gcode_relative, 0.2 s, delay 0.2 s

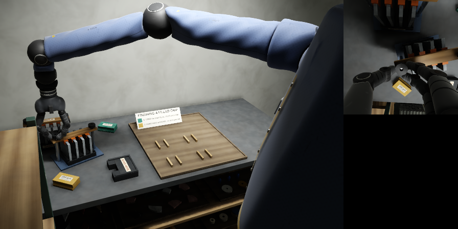R 995 -64 997, 0 0 -100, -60 -80 0, 17, tips 0 -22 176, 15 22 178, -15 14 176. Camera 97 611 1654, 41 -78 -46, -87 -49 5

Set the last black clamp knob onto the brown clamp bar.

G91 G1 X0.4 Y-2.1 Z-0.1 A-0.2 B0.1 C-22.7 S2.9
